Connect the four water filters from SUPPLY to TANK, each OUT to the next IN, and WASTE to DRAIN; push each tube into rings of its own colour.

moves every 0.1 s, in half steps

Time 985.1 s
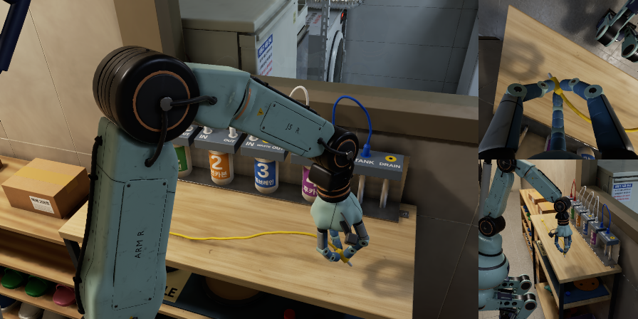C535 R545662399511599498408511539011t500485644i511505646m488506646e472555363

R541450530517500532500t500513493i477491485m525488483
R541448530519500531500i476490484m526487482
R542450528519502531500t500514493i475490483m527487481
R542452528517502532500i474490482m528487480
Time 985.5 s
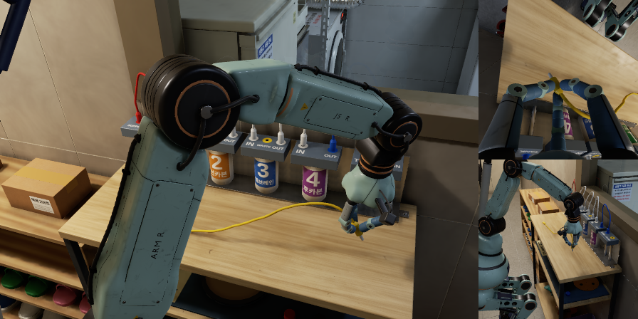C535 R553651406487599511409483539010t500486644i511505646m488506646e484559366

R540454529517502532500
R540452529519502533500
R540452529519502533500
R541452530517502532500
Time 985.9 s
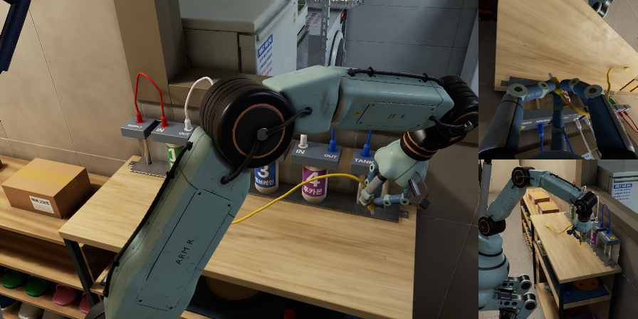C535 R561639413464590524417457536010t500486644i511505646m488506646e501569368

R542452532517504532500
R540458538516508530500i473490482
R540462551517516527500
R537474562513526520500
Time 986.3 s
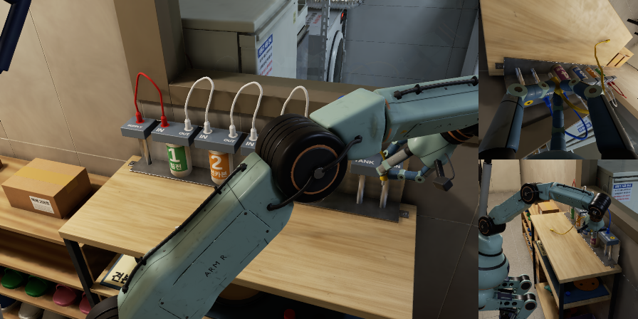C535 R570629423449577538431437536010t500486644i511505646m488506646e519584369

R532486569508532511500
R527496572505536504500i473491482m529487479
R523502569504538503500
R522506559501540502500
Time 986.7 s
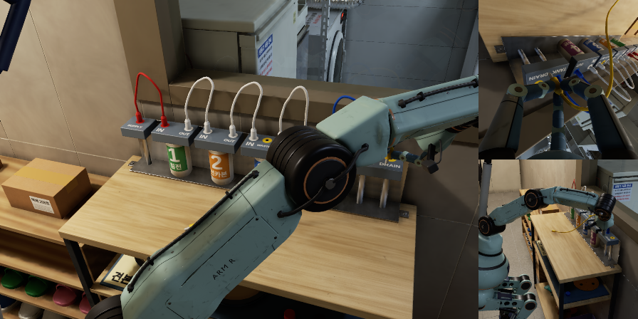C535 R576628438458574552445433550010t500486644i511506646m488507646e523591372

R519508544500540500500
R516510535500538500500
R514510531500536500500
R511508526501528497500
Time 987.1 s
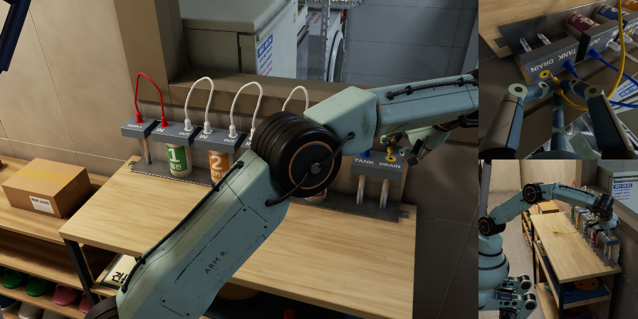C535 R580631446473574561460433563010t500486644i511506646m488507646e518585373

R508506519501522497500
R506504511500516500500t500512493i472491481
R505502506500510500500
R502500504
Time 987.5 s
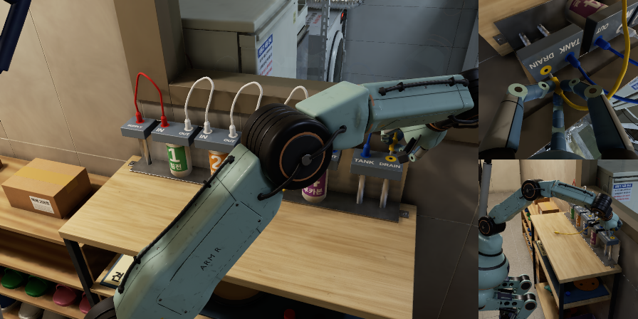C535 R581631448480574564466434567010t500487644i511506646m488507646e514582373

hold
Rt500511495m529488479
hold
hold
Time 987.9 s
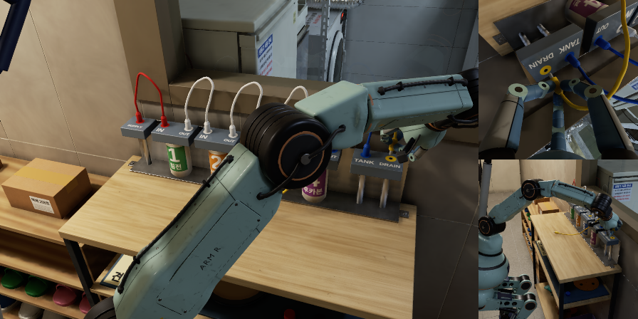C535 R581631449480574564466434567010t500487644i511506646m488507646e514582373

R500502500498500496500i471492481m530487478
R500506500497500490500
R498506501498500488500
R498506501499500489500m529488478
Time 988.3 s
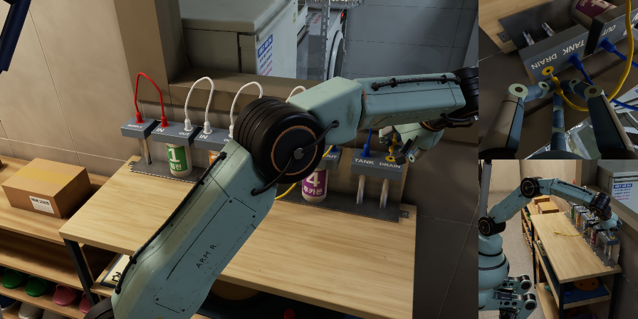C535 R581632449485576563462437568010t500487644i511506646m488507646e512579373

R498508501499500494500
R500510500
R500514500
R500516500
